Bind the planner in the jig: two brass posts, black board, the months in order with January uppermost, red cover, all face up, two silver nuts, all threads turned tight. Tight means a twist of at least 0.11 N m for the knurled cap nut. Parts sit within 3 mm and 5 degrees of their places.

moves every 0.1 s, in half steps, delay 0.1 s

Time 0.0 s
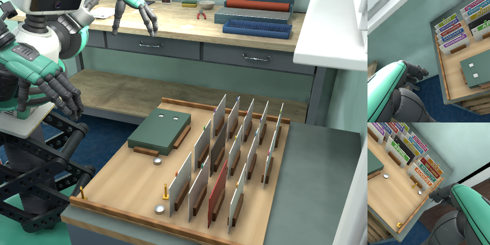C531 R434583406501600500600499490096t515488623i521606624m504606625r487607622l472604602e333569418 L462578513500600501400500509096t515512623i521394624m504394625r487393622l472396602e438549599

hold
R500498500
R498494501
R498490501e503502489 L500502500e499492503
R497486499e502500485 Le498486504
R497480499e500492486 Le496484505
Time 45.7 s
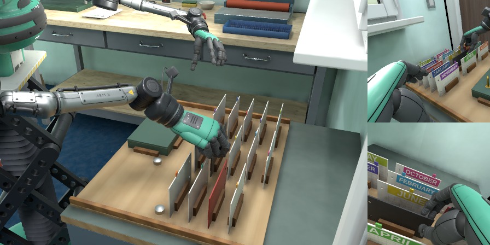C531 R518622425528593526590484460014t515533625i524562625m506562625r490540566l479539560e416561371 L516609527489578438442545568096t515512623i521394624m504394625r487393622l472396602e429567587

Rt500505500i500495500m500496500
Rt500505500i500495500m500496500
Rt500505500i500494500m500496500
Rt500505500i500494500m500496500
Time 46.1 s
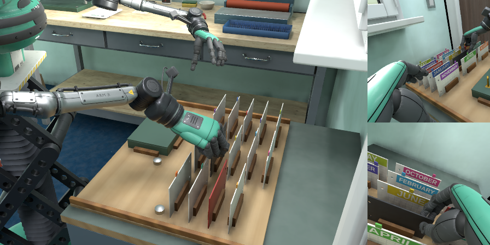C531 R518622425528593526590484460005t516537625i524557626m506558625r490540566l479539560e416561371 L516609527489578438442545568096t515512623i521394624m504394625r487393622l472396602e429567587

Rt499505500i500494500m500496501
Rt499500499i500499499m500496500
Rt500504499i499496499m500500499
Rt501513496i498493498m500497498r500501499l500501499
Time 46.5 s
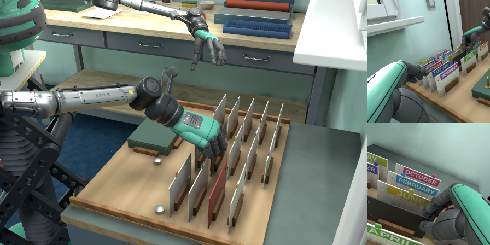C531 R518622425528593526590484460000t515538625i524553626m506554626r490540566l479539560e416561371 L516609527489578438442545568096t515512623i521394624m504394625r487393622l472396602e429567587

Rt502521492i497490496m500494496r500500497l501500497
Rt503525489i496486494m499490495r500500497l501501497
Rr500500497
R500496500r500500497l501500498
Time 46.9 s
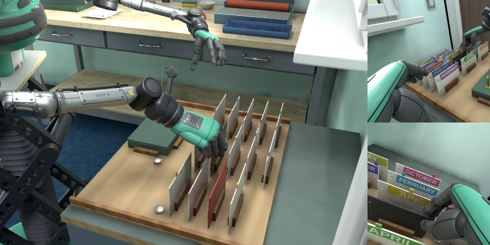C531 R518622425528593526590484460000t515541624i524553626m506554625r490540563l479539557e416561371 L516609527489578438442545568096t515512623i521394624m504394625r487393622l472396602e429567587

R500478500t503523490r500500497l500500498
R502458499r500500497l500500498
R500444500502500503500
R499432503504498507500r500501497l500501498
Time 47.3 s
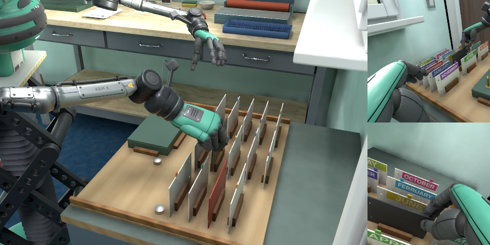C531 R518616425528593526590484460000t515541624i524553626m506554625r490540559l479540554e416559370 L516609527489578438442545568096t515512623i521394624m504394625r487393622l472396602e429567587

R501410502508498509500
R498400504510498515500
R486428516509502530500r499501499l500501498
R475470528511506543500e537488517
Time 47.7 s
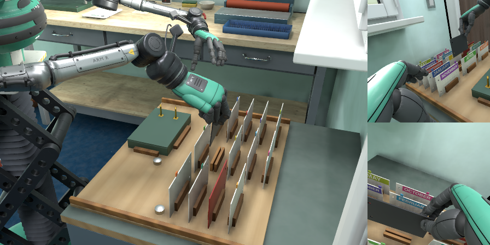C531 R517598426519593531592495460000t515541624i524553626m506554625r490541557l478541552e416553368 L516609527489578438442545568096t515512623i521394624m504394625r487393622l472396602e429567587

R470500535510506550500
R469510536510506550500r500502499
R467512537510508550500
R466514536509508551500
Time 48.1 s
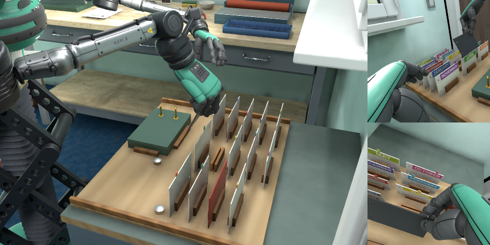C531 R509598434486591539585531457000t515541624i524553626m506554625r490543556l478542551e424552373 L516609527488578438442545568096t515512623i521394624m504394625r487393622l472396602e429567587

R466516536510508553500
R469518536510508550500
R469522536510508550500
R467526535510506550500
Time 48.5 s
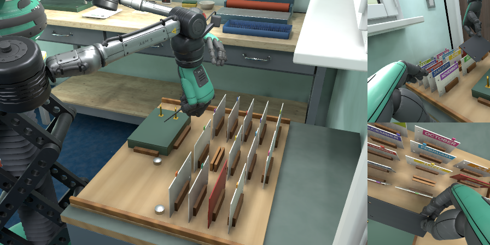C531 R501601442457576548563564456000t515541624i524553626m506554625r490543556l478542551e433555381 L516609527489578438442545568096t515512623i521394624m504394625r487393622l472396602e429567587

R466530533510506550500
R466532533508508550500e527516542
R470532531508508547500
R472530527508506542500
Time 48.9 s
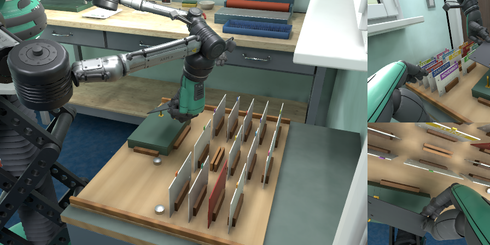C531 R493607450435551556532585459000t515541624i524553626m506554625r490543556l478542551e440559390 L516609527489578438442545568096t515512623i521394624m504394625r487393622l472396602e429567587

R476528522507504533500
R480522517504504526500
R486514511505504518500
R491508508503502512500
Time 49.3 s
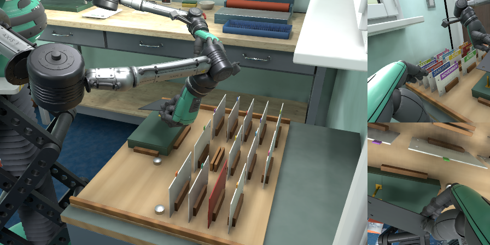C531 R488611455427531561509593463000t515541624i524553626m506554625r490543556l478542551e443564398 L516609527489578438442545568096t515512623i521394624m504394625r487393622l472396602e429567587

hold
hold
R500500500500500500500
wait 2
R498508501502498496500
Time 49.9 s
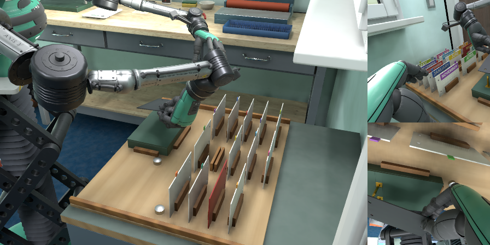C531 R487612456426528561506593464000t515541624i524553626m506554625r490543556l478542551e444565399 L516609527489578438442545568096t515512623i521394624m504394625r487393622l472396602e429567587

R497514502505494492500
R495516503506494491500
R497516502506494491500
R498514501
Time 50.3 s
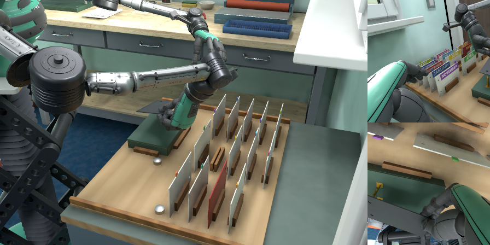C531 R487615456426529560511594467000t515541624i524553626m506554625r490543556l478542551e443566399 L516609527489578438442545568096t515512623i521394624m504394625r487393622l472396602e429567587

R500510500
R500508500
R498508501
R498512501
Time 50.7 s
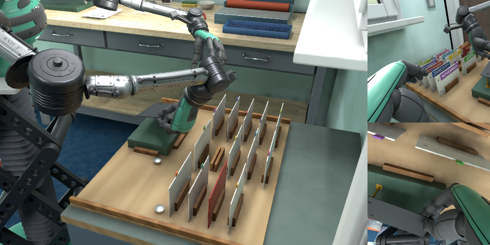C531 R486617456425530559513594469000t515541624i524553626m506554625r490543556l478542551e442567399 L516609527489578438442545568096t515512623i521394624m504394625r487393622l472396602e429567587

R500516500i496485494m500491496
R500520500
R500522500
R499524498
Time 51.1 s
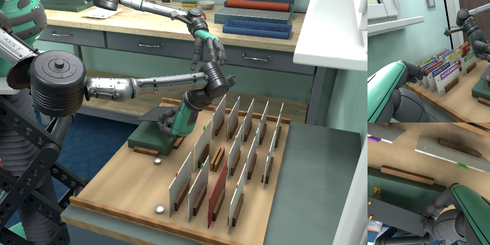C531 R486621456425530559513594469000t515541624i523553626m506554625r490543556l478542551e442568400 L516609527489578438442545568096t515512623i521394624m504394625r487393622l472396602e429567587

R497522499
R498514501
hold
hold
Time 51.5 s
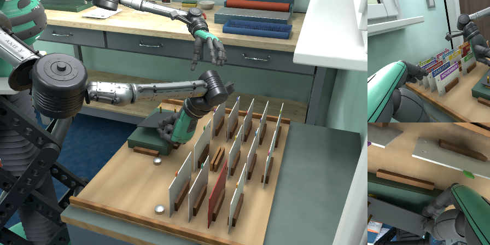C531 R486625456425530559513594469000t515541624i523553626m506554625r490543556l478542551e442570401 L516609527489578438442545568096t515512623i521394624m504394625r487393622l472396602e429567587

hold
Rt501512496i499492497m500496498
Rt500501500i500499500m500499500
Rt500499500i500501500m500501500
Rt500499500i499502500m500502500
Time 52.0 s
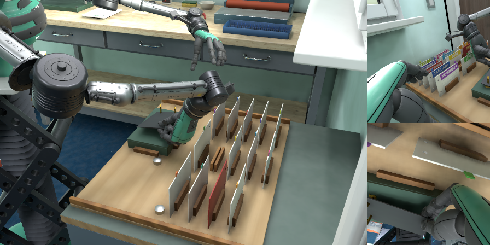C531 R486625456425530559513594469000t515540625i524553626m507554625r490543556l478542551e442570401 L516609527489578438442545568096t515512623i521394624m504394625r487393622l472396602e429567587

Rt500499499i500503500m500502499
Rt500499499i500506501m500503500
Rt501494499i500514500m500507500r500498504l500499503
Rt501493499i501514499m500509500r500499503
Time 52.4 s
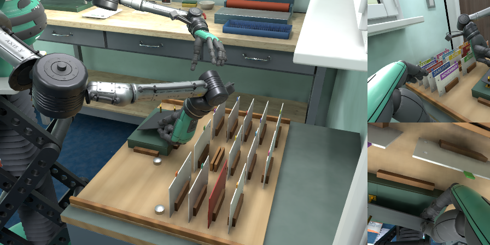C531 R486625456425530559513594469002t514537625i523553626m506556625r490543556l478542551e442570401 L516609527489578438442545568096t515512623i521394624m504394625r487393622l472396602e429567587

Rt500495500i501507498m500509501r500498506l501498506
Rt500499500i501500499m500508501r500499505l500499504
R498502497500500500500r500500504l500500503
R500500496499500498500i500498500m500507501r500500502l500500502
